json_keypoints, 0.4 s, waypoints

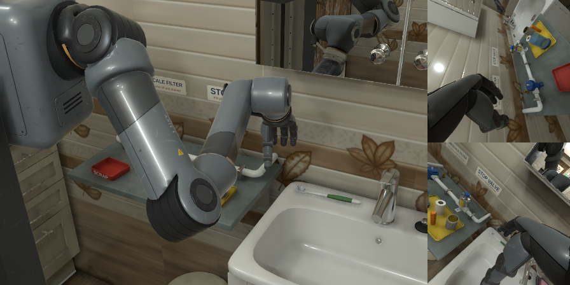R 389 -424 216, 0 1 -100, 100 0 0, 96, tips 17 -13 122, 29 106 123, 6 107 125, -18 107 121. L 587 198 288, 54 12 -83, -29 96 -5, 35, tips 17 -21 124, 26 -73 125, 6 -73 124, -13 -40 67. Base. Camera -641 -650 819, 83 30 -48, 32 -95 -5
{"right": {"points": [388.5, -425.2, 335.9, 331.0, -424.4, 215.6, 447.0, -424.3, 216.2], "thumb": [16.8, -12.7, 121.9], "index": [29.1, 106.0, 123.5], "middle": [5.6, 107.0, 124.6], "ring": [-18.0, 106.8, 121.1]}, "left": {"points": [521.5, 183.6, 387.9, 578.5, 224.4, 286.7, 594.6, 171.5, 289.6], "thumb": [17.1, -21.0, 123.8], "index": [25.9, -72.8, 124.6], "middle": [5.6, -73.0, 124.3], "ring": [-13.1, -40.3, 67.0]}, "base": [0.0, 0.0, 0.000]}

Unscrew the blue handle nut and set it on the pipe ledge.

{"right": {"points": [388.8, -425.4, 336.1, 331.3, -424.5, 215.8, 447.3, -424.5, 216.3]}, "left": {"points": [530.2, 173.2, 363.5, 544.4, 209.5, 246.6, 568.6, 159.4, 247.2], "thumb": [17.1, -20.9, 123.8], "index": [25.8, -73.0, 124.6], "middle": [5.6, -73.3, 124.4], "ring": [-13.1, -40.3, 67.2]}}
